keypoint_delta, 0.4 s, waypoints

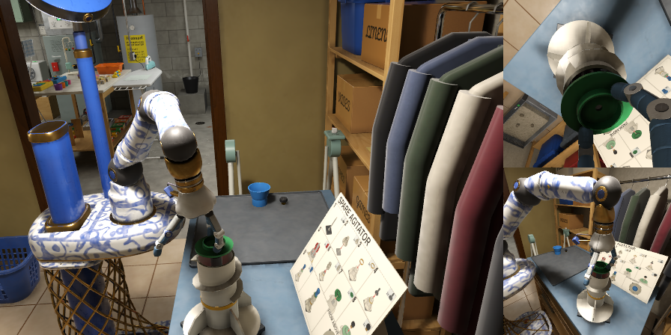R -126 526 799, 14 99 5, 93 -15 33, 107, tips 0 -112 126, 35 18 150, -29 15 148. Base. Camera 803, -2 39 92, 100 4 0

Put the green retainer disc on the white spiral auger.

R502502500513497505485502495t500500500i492498498m509499499 B500500500
